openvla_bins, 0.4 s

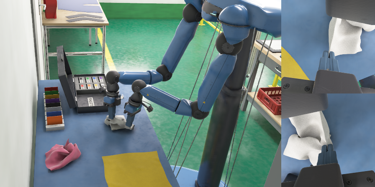R -157 125 1810, -6 94 35, -51 27 -81, 2. L -62 162 1762, -24 87 43, 51 -26 82, 2. Base. Camera 1102, 8 -86 -50

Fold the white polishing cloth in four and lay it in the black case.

108 164 115 145 132 122 0 108 163 116 142 135 119 0 128 128 128
